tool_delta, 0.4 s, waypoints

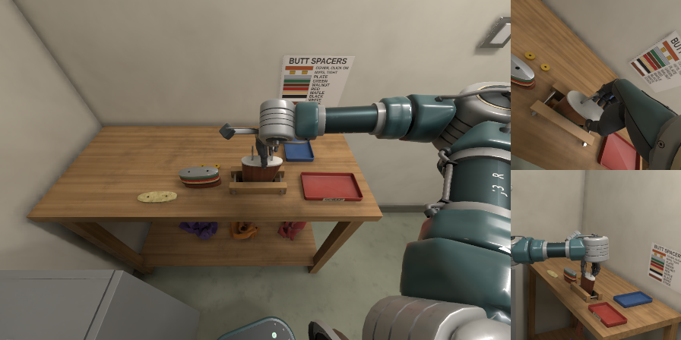R 26 418 418, 3 100 -2, -9 3 100, 38, tips 15 21 125, 21 75 125, 4 74 125, -13 69 121, -28 69 109. Base. Head -18 48. Camera 1365, 0 75 66, 100 -1 0

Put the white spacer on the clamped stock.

R500499500500500500505t500497500i500503501m500502500r500503500l500503500 B500500500 E500500
